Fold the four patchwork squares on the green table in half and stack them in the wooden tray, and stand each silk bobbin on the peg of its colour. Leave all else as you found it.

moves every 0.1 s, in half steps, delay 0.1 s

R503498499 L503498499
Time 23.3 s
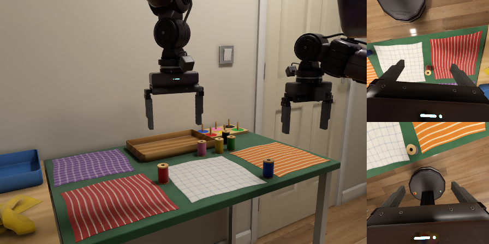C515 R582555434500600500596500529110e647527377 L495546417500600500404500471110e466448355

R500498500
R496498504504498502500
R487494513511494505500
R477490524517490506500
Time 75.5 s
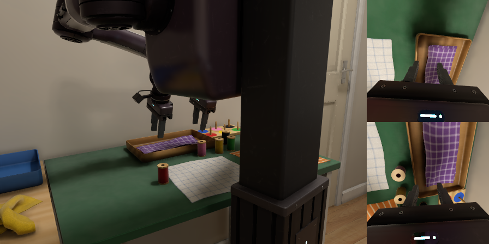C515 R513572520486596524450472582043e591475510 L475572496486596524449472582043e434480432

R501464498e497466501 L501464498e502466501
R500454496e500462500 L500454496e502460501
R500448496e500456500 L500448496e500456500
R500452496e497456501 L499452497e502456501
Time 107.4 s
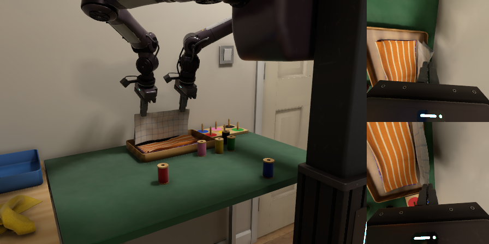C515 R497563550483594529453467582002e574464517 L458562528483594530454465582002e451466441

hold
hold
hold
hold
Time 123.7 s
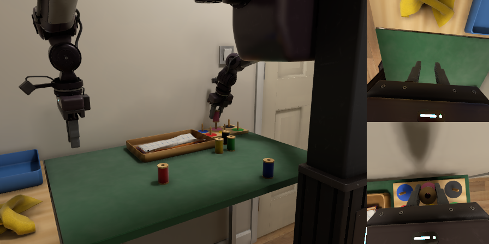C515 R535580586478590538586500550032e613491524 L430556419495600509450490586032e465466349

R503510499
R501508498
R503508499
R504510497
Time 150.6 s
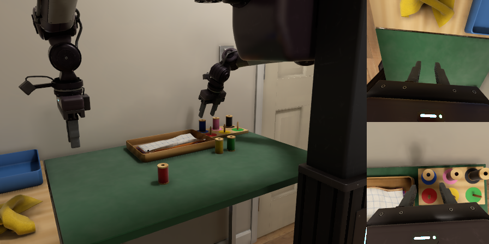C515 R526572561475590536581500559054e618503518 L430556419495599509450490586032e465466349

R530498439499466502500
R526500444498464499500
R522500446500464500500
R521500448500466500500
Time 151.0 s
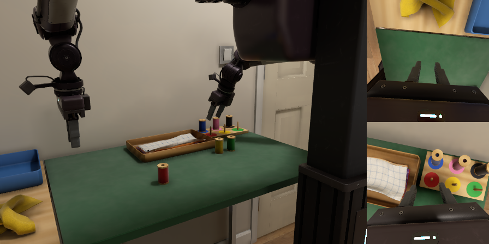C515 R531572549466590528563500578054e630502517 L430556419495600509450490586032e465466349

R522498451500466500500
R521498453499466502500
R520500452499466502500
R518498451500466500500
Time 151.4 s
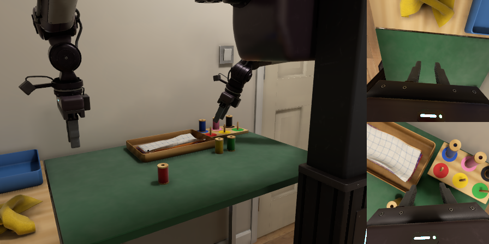C515 R536572538460590518541500591054e638500516 L430556419495599509450490586032e465466349

R519498449500466500500e521486499
R518500446500466500500
R517502448500466500500
R516508445500466500500
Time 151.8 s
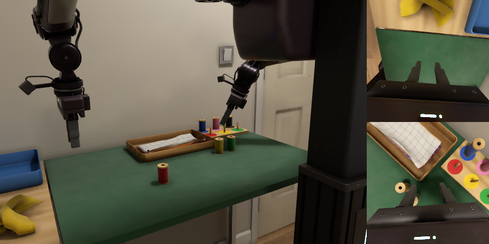C515 R539572527457590507516500599054e643498515 L430556419495599509450490586032e465465349

R514516445500466500500
R513526446500466500500
R510544458500474500500
R506570479499486502500
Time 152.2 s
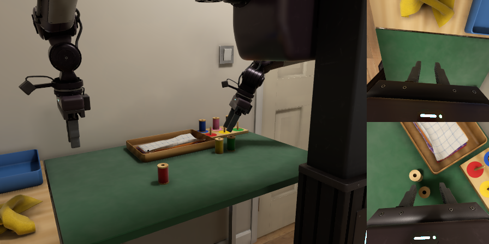C515 R541579516457590497492499600054e645499514 L430556419495599509450490586032e465465350

R504576493
R503558499
R503534499500500500500
R503514499
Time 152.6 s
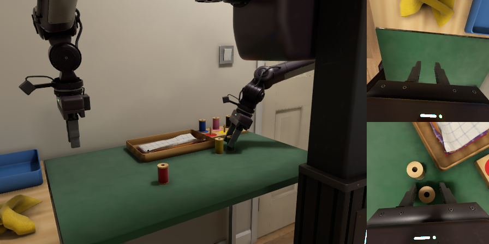C515 R542592515456590496490500599054e643504511 L430556419495600509450490586032e465465350

R503502499
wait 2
R503498499500500500496
hold
R502498501
hold
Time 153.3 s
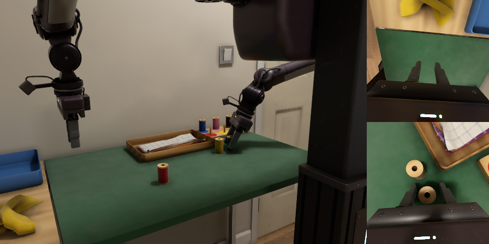C515 R542592515456590496490500599054e643504511 L430556419495600509450490586032e465465350

hold
R503500499500500500496
hold
R503498499500500500496
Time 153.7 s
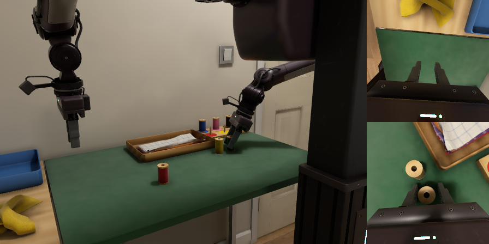C515 R542592515457590496490500599046e643504511 L430556419495599509450490586032e465465350

hold
R503498499500500500496
R503500499
R501500498500500500496
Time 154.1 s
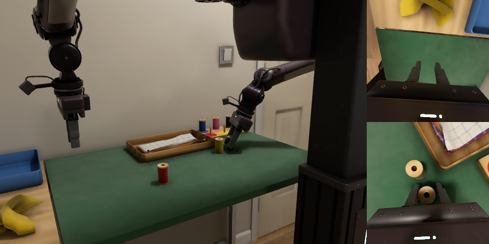C515 R542592515457590495490500599038e643504511 L430556419495599509450490586032e465465350

hold
R503498499500500500496
hold
R502498501502500501496
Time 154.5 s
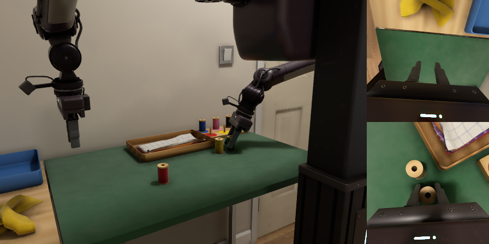C515 R542592515457590495490500599032e643504511 L430556419495599509450490586032e465465350

hold
hold
hold
hold
R504476500497502501500e504488509
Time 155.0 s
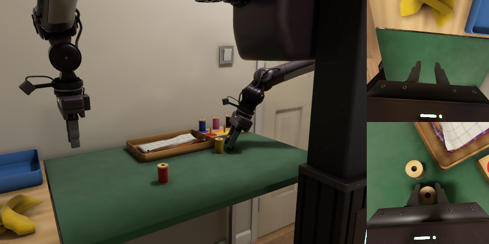C515 R542592515457590496490499599032e643504511 L430556419495599509450490586032e465465350

R507452504497506501500e513478511
R513436515500514500500
R519432529500522500500
R523446543500526500500
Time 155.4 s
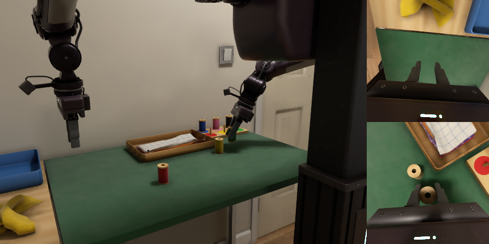C515 R544580519456590500500500600032e648499513 L430556419495599509450490586032e465466349

R526462555500530500500
R527474563500532500500
R526482564498532499500
R526488564500532500500
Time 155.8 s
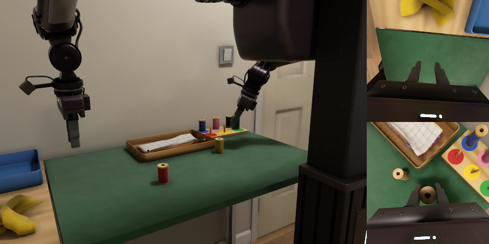C515 R549573532458590510524501597032e651495513 L430556419495600509450490586032e465466350

R524492563500532500500
R524496563500532500500
R522498564500532500500
R523500565500532500500
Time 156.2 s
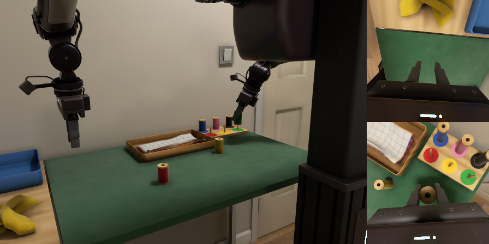C515 R554572546461590519547501588032e652494513 L430556419495599509450490586032e465466349

R521500566502532501500
R521500566502532501500e487498509
R519500565500532500500
R518498567500532500500
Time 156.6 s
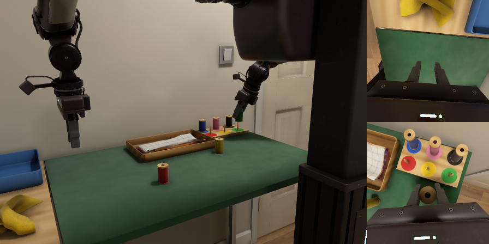C515 R558573561467590528567501574032e650494514 L430556419495599509450490586032e465466349

R517500564501532498500
R514502565501532498500
R512506562500530500500
R510512547500524500500
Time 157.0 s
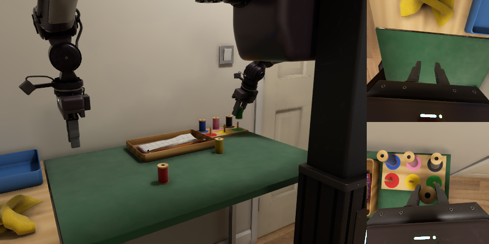C515 R561574576475590535583501556032e644496516 L430556419495599509450490586032e465466349

R506514532500516500500
R505508516502508501500
hold
hold
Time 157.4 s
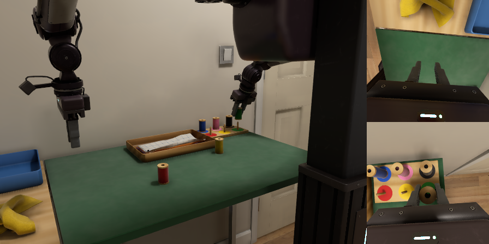C515 R561576580478590537587501550032e641497517 L430556419495600509450490586032e465466349

hold
R501500498
R499504497
R497508496
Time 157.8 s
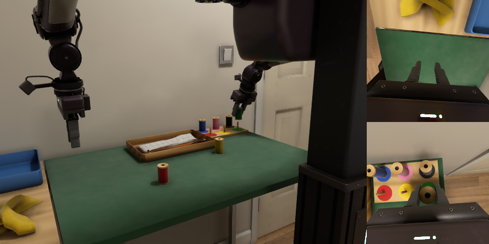C515 R561576580478590537587501550032e641497517 L430556419495600509450490586032e465466349

R499508497
R503510499
R503510499
R504510497
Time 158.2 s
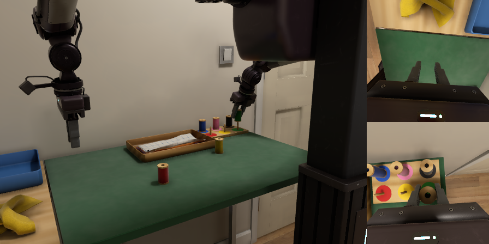C515 R561579580478590537587501550032e640498516 L430556419495599509450490586032e465466349

R504510497
R503510499
R501510498
R503510499
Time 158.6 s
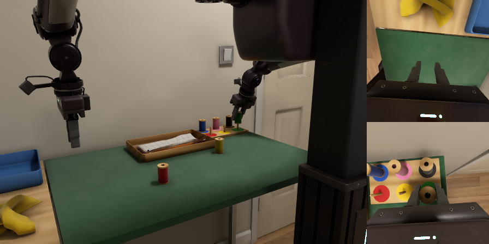C515 R561581580478590537587501550032e640499516 L430556419495599509450490586032e465466349

R503510499
R503508499
R501510498
R501510498
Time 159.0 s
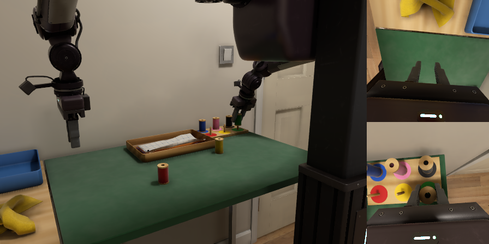C515 R561583580478590537587501550032e639500516 L430556419495599509450490586032e465466349

R503510499
R504510500
R503510499
R501510498
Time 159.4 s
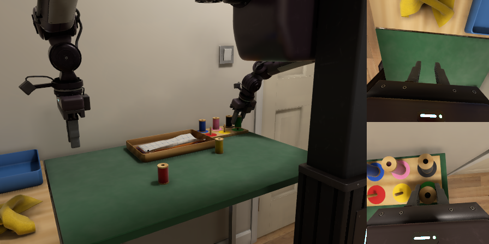C515 R561586580478590537587500550032e639501515 L430556419495599509450490586032e465466349

R501510498
R503508499
R503508499e491498504
R503506499
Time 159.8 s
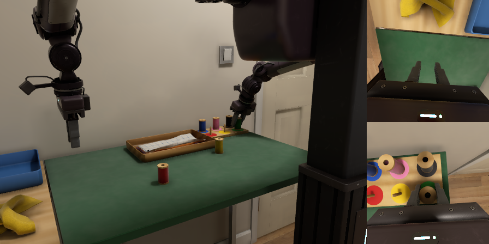C515 R561588580478590537587501550032e638501515 L430556419495599509450490586032e465466349

hold
hold
R503500499500500500524
hold
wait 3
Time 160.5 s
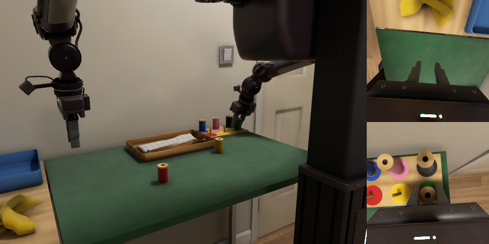C515 R561589580478590537587500550037e638501516 L430556419495600509450490586032e465466349

hold
hold
hold
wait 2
R504490497
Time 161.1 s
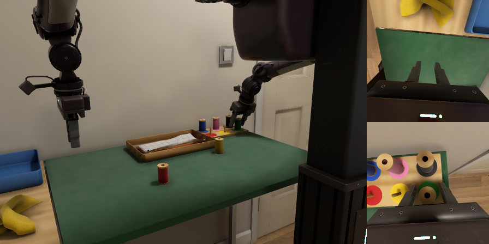C515 R561589580478590537587500550056e638501516 L430556419495599509450490586032e465466349

R506470492
R511446483
R517428475
R514432458
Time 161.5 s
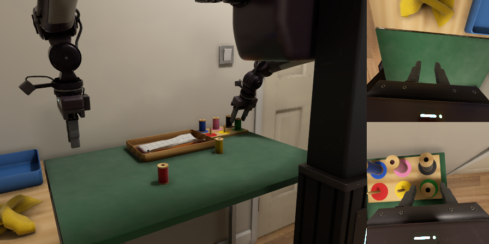C515 R562578577478590538587500550056e644498515 L430556419495600509450490586032e465466349

R499460435
R482486420
R466496416e489510499
R453496419
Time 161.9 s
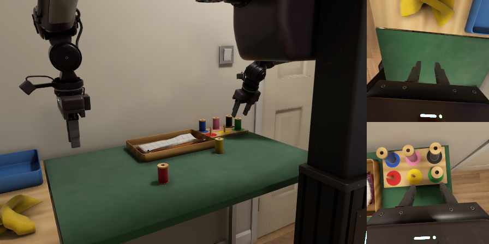C515 R559573561478590538587500550056e647498514 L431556419495599509450490586032e465466349

R448496420
R450500421
R451500424
R452498422
